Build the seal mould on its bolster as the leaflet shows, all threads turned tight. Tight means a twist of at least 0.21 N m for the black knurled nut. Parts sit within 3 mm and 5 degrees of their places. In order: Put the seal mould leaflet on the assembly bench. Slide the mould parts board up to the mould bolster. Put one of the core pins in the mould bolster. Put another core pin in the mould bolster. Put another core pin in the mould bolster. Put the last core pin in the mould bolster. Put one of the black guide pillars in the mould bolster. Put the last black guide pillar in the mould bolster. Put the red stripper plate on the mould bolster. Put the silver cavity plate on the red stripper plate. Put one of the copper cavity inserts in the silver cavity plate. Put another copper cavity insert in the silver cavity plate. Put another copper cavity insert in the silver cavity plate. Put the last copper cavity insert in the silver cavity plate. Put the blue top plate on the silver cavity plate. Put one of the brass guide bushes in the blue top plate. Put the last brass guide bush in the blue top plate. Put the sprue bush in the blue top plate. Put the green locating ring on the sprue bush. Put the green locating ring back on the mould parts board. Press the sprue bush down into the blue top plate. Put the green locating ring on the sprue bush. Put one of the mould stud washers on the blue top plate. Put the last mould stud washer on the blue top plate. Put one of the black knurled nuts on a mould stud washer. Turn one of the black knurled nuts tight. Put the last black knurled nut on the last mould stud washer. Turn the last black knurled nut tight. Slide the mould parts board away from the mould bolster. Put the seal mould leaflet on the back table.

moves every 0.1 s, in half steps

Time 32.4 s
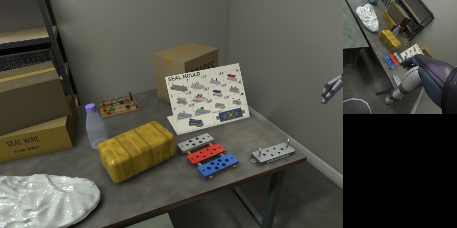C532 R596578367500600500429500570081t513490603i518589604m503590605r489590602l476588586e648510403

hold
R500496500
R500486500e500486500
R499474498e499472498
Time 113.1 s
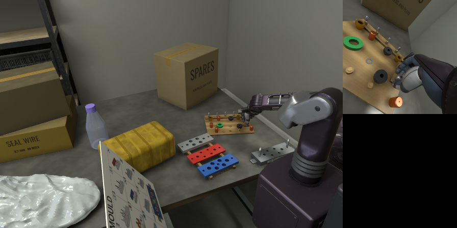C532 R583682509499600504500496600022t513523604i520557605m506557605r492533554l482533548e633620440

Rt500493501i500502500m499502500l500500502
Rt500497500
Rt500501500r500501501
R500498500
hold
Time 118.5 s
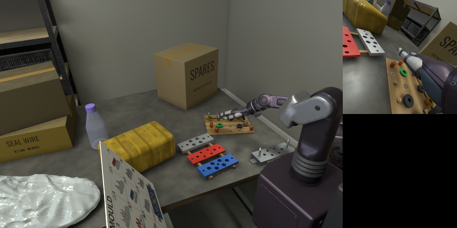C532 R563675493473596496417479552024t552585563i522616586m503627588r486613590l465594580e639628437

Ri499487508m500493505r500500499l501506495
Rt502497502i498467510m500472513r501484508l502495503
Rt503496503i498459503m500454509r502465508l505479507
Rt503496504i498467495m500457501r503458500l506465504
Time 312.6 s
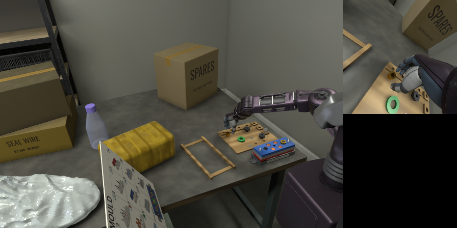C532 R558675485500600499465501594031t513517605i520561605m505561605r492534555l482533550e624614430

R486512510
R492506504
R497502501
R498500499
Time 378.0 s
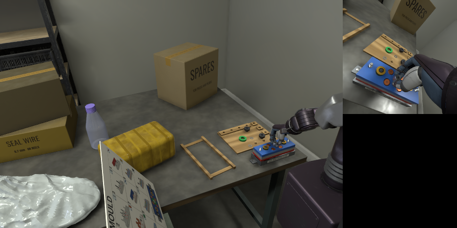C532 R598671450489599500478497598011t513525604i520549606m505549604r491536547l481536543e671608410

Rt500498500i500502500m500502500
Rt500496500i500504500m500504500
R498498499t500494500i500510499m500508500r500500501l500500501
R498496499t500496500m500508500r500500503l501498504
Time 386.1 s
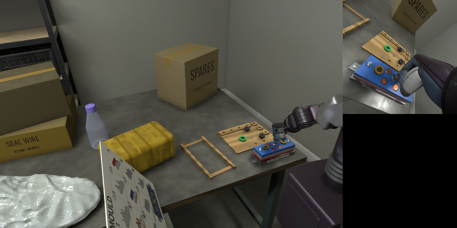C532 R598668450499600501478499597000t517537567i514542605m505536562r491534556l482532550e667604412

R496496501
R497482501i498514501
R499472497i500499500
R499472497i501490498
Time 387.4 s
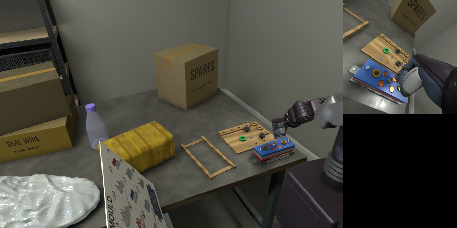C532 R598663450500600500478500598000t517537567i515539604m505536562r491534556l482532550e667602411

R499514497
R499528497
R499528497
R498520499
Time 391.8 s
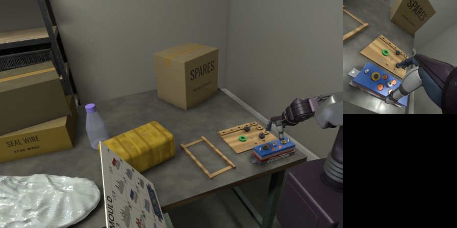C532 R596662452500600500478500598081t512491603i519588605m505588606r491534556l482532550e666602412

hold
hold
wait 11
R492494504500496500500i500501500
R488488511500490500500t500503501i500499500m500497500e494490498
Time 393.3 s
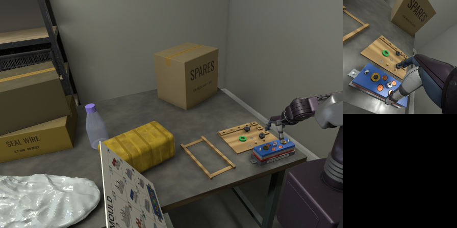C532 R596661452500600500476500597081t512490603i520588605m505589605r491534556l482532550e666602412

R480496516500478500500
R476508521500468500500t500505501i500496500m500495500
R472518527500462500500t500509502i500496501m500498500
R469520530502460501500t501522502i500490502m500492500r500500498l501501498
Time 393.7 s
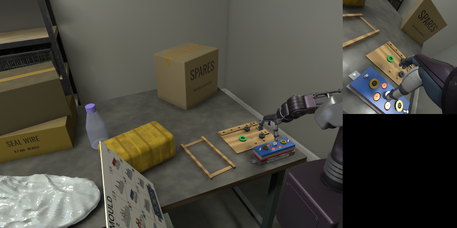C532 R592662457500600500458500591076t512495605i520584605m505585605r491534556l482532550e664603413

R469520530502460501500t500506501i500497501m500497500r500500499l501500500
R469520530500462500500t501520500i500489501m500489500r500500498l501500499
R469522530500462500500t500493498i500501499m500498500r500500501l500500501
R469522530500460500500t500493498i500501499m500496500e474516521
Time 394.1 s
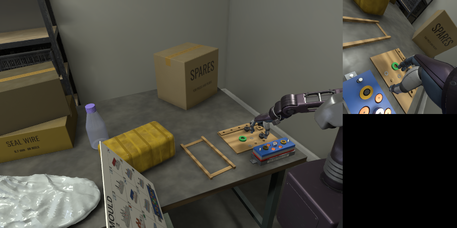C532 R585668464500600500431501573055t513509606i520576606m505577605r491534555l482533550e660606418

R469520530502460501500t499491499i500502499e472518522
R469520530502460501500t500500499i500498499m500496500
R469520530502462501500
R469522530500460500500t500503500i500496500m500495500
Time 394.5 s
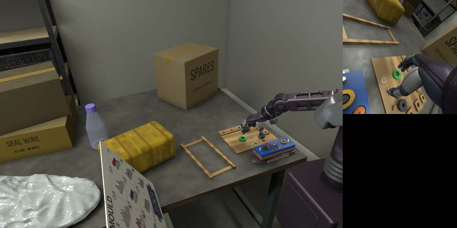C532 R578672471500600500414500551057t513505604i520575605m505573605r491534555l482533550e653612423

R469520530500460500500t500504500i500495500
R470520528502460501500t500513499i500493500m500494499r500500499l500500499
R473518523502464501500t500504500i500496500m500497500r500499500l501500500
R479518518502468501500t501513499i500493500m500492499r500500499l500500499
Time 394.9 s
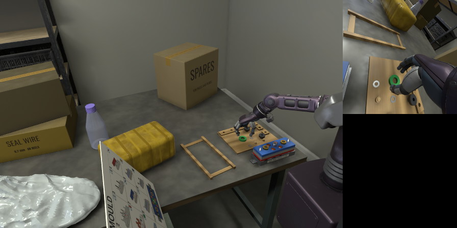C532 R573676476500600499403500526043t513513604i519569605m505568605r491534555l482533550e645622428

R485516514502478501500t500498500i500498500m500500501r500500501l500500501
R489516509503488499500m500501500
R492512504501496498500
hold
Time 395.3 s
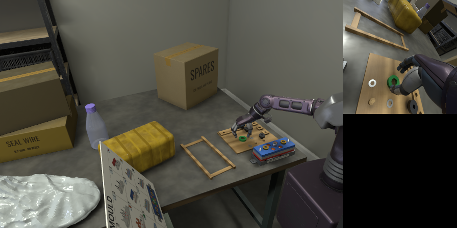C532 R571679478500600500402500518042t513512604i520567605m505567605r491534556l482533550e640627429

R498500499
Rt500499500
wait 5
R502492501
R506486502
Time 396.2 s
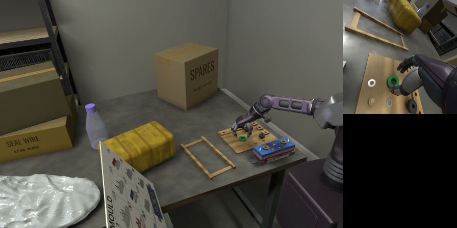C532 R571678479500600500402500518043t513511604i520567605m505567605r491534556l482533551e639627429

R506492502
R504506501
R502510501
R500506500
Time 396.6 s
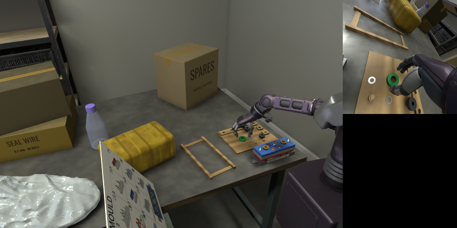C532 R572679479500600500402500518043t513511604i520567605m505567605r491534556l482533551e640627429

hold
hold
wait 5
R499510497
R499518497
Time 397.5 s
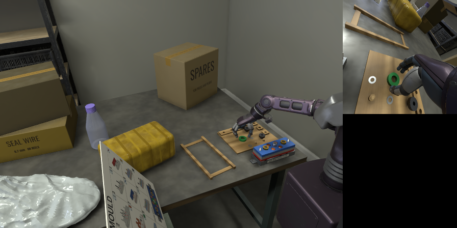C532 R572681479500600500402500518043t513511604i520567605m505567605r491534556l482533551e640628429

R501520498
R501514498
R499508497502500501500
hold
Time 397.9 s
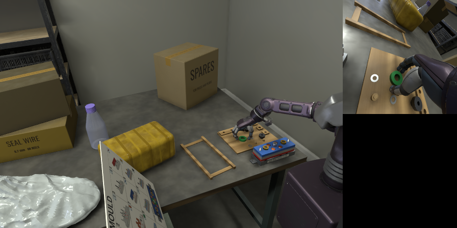C532 R572684479500600500402500518043t513511604i520567605m505567605r491534556l482533551e640630429

hold
Ri501501500
Rt500505500i500495500m500495500
hold
Ri500495500m500495500
Rt500504500i500495500m500495500
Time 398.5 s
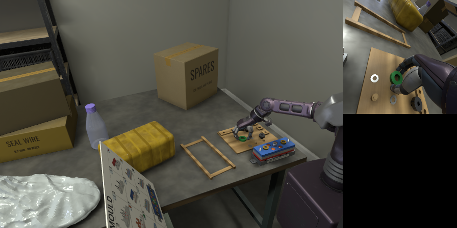C532 R572683479500600500402500518035t513515604i520563605m505563605r491534556l482533551e640630429

Rt500504500i500495500m500495500
Ri500495500m500495500
Rt500499500i500495500m501500500
Rt500505499i500498499m500498499r500500499l501500499
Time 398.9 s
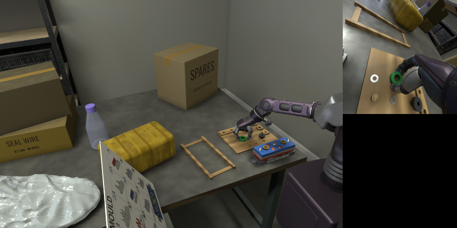C532 R572683479500600500402500518031t513516604i520559606m505559605r491534556l482533551e640630429

Rt501514497i499495498m500495498r500500498l501500498
Rt502522495i499491498m499490497r500500497
Rt502523494i499491498m500490496l501500498
Ri499490498m500489496r500500498l501500498
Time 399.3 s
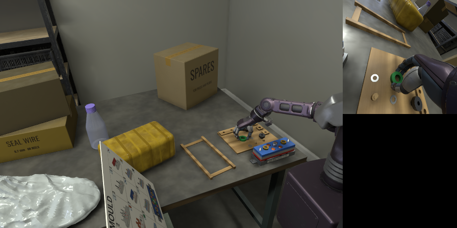C532 R572684479500600500402500518027t513519604i520558605m505559605r492534553l483533548e640630429

Ri499490497m500488496r500500498
Rr500500498l500500498
Rr500500498l500500498
R499498497e499494502
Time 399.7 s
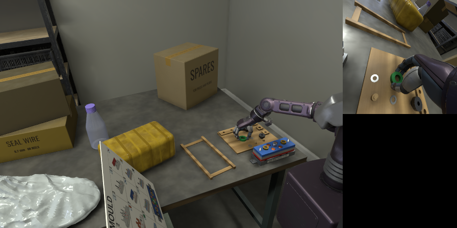C532 R572684479500600500402500518027t513518604i521557605m505558605r492534551l482533546e640630429

R501482496i498491498r500500498l500500498e505482497
R505466491
R512458483500510500500
R519462475500522500500r500501498l500501499
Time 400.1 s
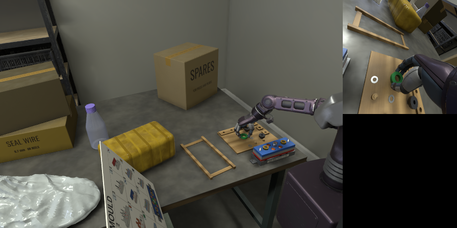C532 R573678478500600500402500520027t513519604i520557605m505558605r492534549l482533544e643625429

R525470470500532500500
R525476468500536500500
R526480466500538500500
R529480463498538499500e539448473
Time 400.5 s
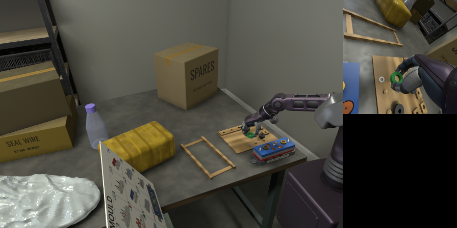C532 R579673472500600501410500544027t513519604i520557605m505558605r492534548l482534543e653616424

R530482461498538499500
R530482460500538500500
R530482460500538500500
R530482461498538499500
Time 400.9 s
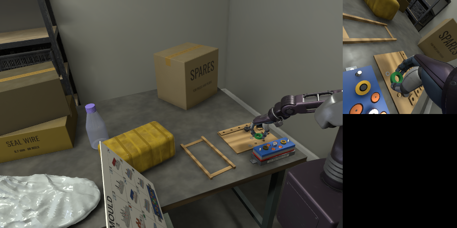C532 R585670464500600501425500566027t513519604i520557605m505558605r492534548l482534543e660607418

R530482461498540499500e528476473
R530482461500540500500e525480475
R529482463500538500500e525486477
R528484465500538500500e522490480
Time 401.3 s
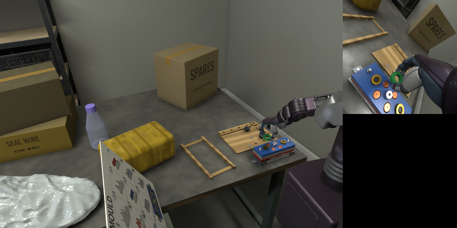C532 R592666456500600501446499584027t513519604i520557605m505558605r492534548l482534543e666603413

R522488472500536500500
R516494476500532500500
R513506481498520499500
R509514484498508499500
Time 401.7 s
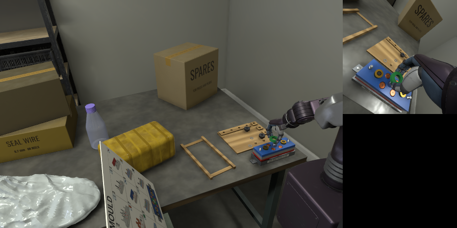C532 R596665451500600501466499594027t513519604i520557605m505558605r492534548l482534543e668603411

R505512491
R502506494
hold
hold
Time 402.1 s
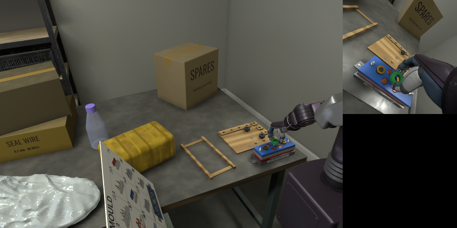C532 R597667450500600500466500594027t513519604i520557605m505558605r492534548l482534543e669604411

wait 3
R498498499
hold
hold
R498502499502500501500
R496504499
R496506499502502501500
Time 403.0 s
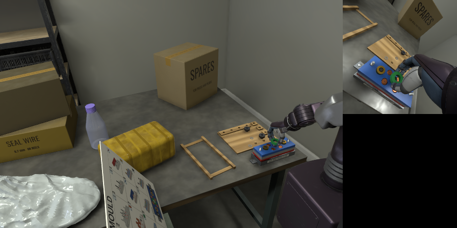C532 R597667450500600501466499594027t513519604i520557605m505558605r492534548l482534543e669604411

R499506497
R499506497
R498506499
R498504499
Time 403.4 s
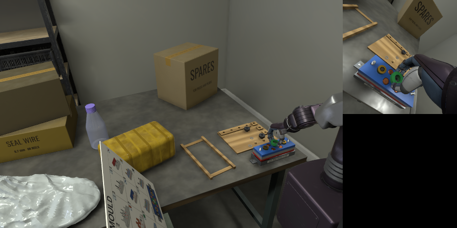C532 R597669450499600501467499594027t513519604i520557605m505558605r492534548l482534543e668605411

hold
hold
R499504497
R499508497
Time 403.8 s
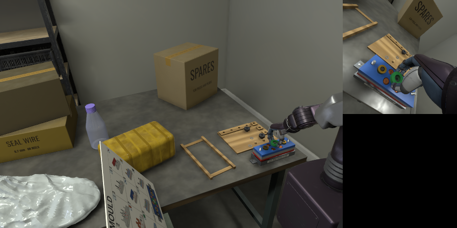C532 R597669450499600501467499594027t513519604i520557605m505558605r492534548l482534543e668605411

R498512499e505520504
R498510499e505522504
R498506499
hold
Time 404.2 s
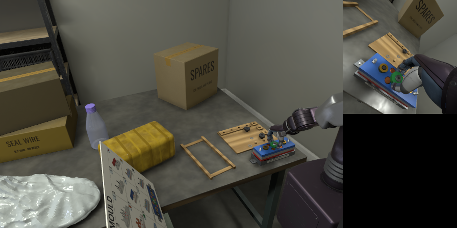C532 R597671450499600501467499594027t513519604i520557605m505558605r492534548l482534543e669608412

R499500497
hold
hold
Rt501511498i499495499m500494498
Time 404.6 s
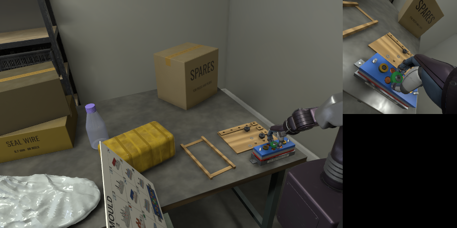C532 R597671450499600501467499594027t513519604i520557605m505558605r492534548l482534543e669608412

Rt500499500i500499500m500499500
Rt500498500i500502500m500502500
Rt500496500i500504500m500504500
Rt500493500i500510500m500508500r500500502l500500501
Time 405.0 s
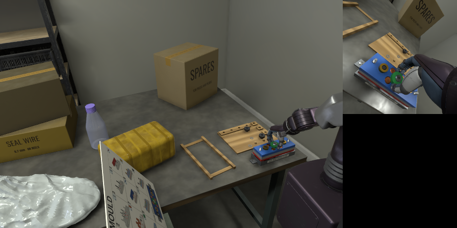C532 R597671450499600501467499594033t513515604i520560605m505562605r492534548l482534543e669608412

R498500499t500492500m500508500l500500503
Rt500493500m500505500r500499505l500499502
Rt500499500r500500503l501499505
Rr500500502
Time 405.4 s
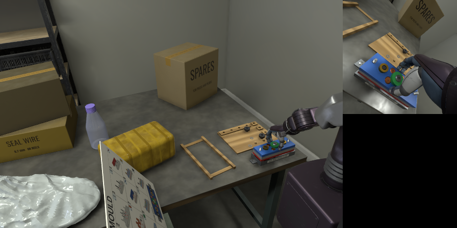C532 R597671450499600501467499594047t513509604i520568605m505568605r492534552l482533548e669608412

Rt500502500r500500502
Ri499500500
Rt500501500r500500502l500500501
Rr500500502
hold
R498492499
R499484497
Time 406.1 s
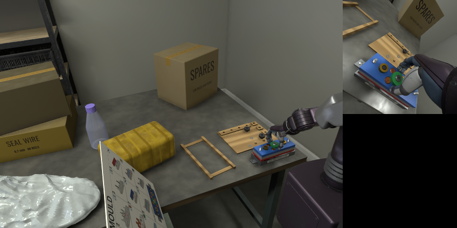C532 R597671450499600501467499594045t513511604i519568605m505568605r492534555l482533550e669608412

R499480497
R498484499
R498490499
hold
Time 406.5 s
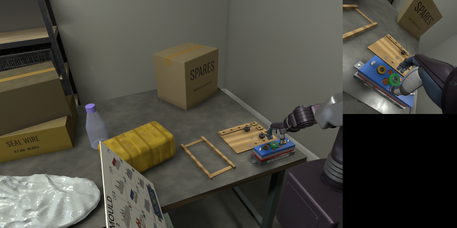C532 R597668450499600501467499594045t513511604i519568605m505568605r492534555l482533550e669607411

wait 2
Ri500501500m500499500
Rt500495501i499506501m499490496
Rt499488501i496514501m499475482
Rt500482500i494518499m500471466
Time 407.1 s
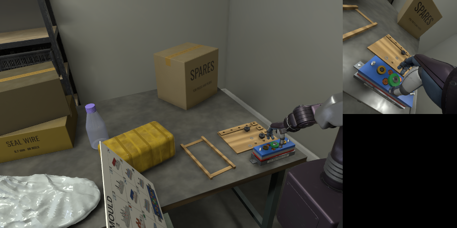C532 R597668450499600501467499594048t513505605i518576607m505556599r492534555l482533550e669607411

Rt500484498i494513497m501481464
Rm501493479
Rm500498492
Ri500503499m500500496
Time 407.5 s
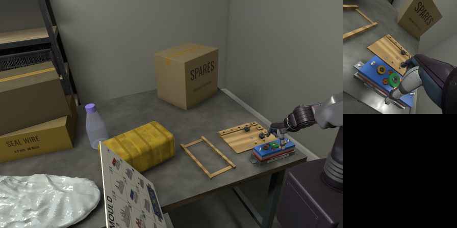C532 R597668450499600501467499594059t513490603i512586605m505536566r492534555l482533550e669607411

hold
R497496501t500501500i500502499
R492488506
R487486508500498500500t500503501i500498501
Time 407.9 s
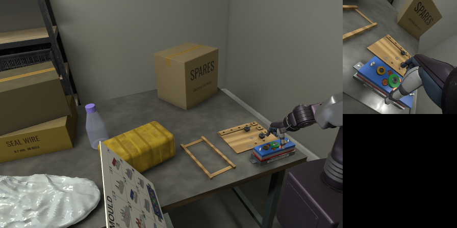C532 R597668450499600501467499594059t513490603i513586605m505537562r492534555l482533550e669606412

R484492509
R486502510501498498500t500506502i500498501
R485506512501498498500t500513502i500491502m500500499r500500499l500500499
R483506513500496500500t500505499i500496499m500499500r499500500l500499500
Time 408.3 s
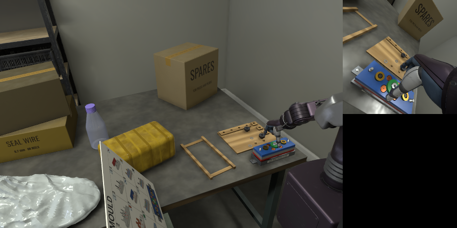C532 R594667453500600501466499594053t513495605i513583606m505537562r492534555l482533550e666606414

R480506515m500500501l500500501
R481506513500498500500t500499495m500500501r500500501l500500501
R481506513500498500500t500502497i500498497
R483506513t500506501i500493501m500500499r500500499l500500499
